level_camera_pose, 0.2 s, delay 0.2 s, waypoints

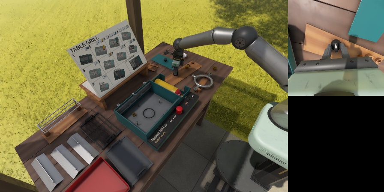R 184 745 882, 0 100 0, 39 0 92, 30. Base. Camera 775, -5 75 66, 100 7 0
R546686470500600500539500592030 B500500500

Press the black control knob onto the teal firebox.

R546686471500600500539500592000 B500499500
